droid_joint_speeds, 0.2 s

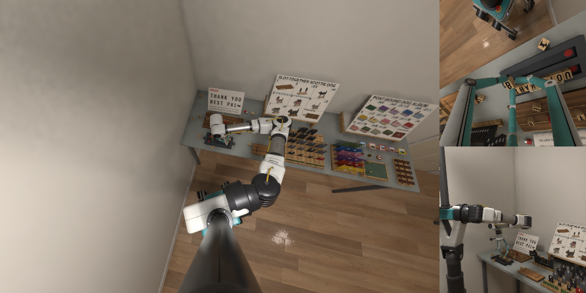R joints 71 46 -95 119 72 -94 73, 445 -206 78, -11 -21 -97, 99 3 -12, 21, tips 0 -19 200, 11 6 197, -17 9 199. Torso joints 486. Base. Camera 30 -26 1145, 34 -11 -93, -31 -95 0

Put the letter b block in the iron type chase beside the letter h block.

[-0.06, 0.02, -0.03, -0.04, -0.06, 0.07, 0.03, 0.97, 0.000, 0.000, 0.000, 0.000, 0.000, 0.000, 0.000, 0.000, 0.000, 0.000, 0.000, 0.000, 0.00]
